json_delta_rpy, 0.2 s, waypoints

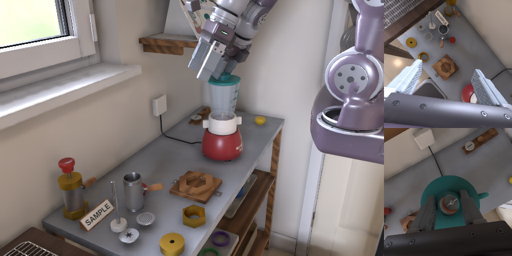R 457 -58 298, 47 -17 -86, -32 -95 1, 46. L 418 195 369, 35 28 -89, 63 -77 1, 94. Base. Camera 63 918 575, 42 -81 -41, -89 -46 -2

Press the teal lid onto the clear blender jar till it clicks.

{"right": {"position": {"x": 0.2, "y": 0.2, "z": -0.1}, "grip": 0.38}, "left": {"position": {"x": 0.2, "y": -0.2, "z": -0.1}}}
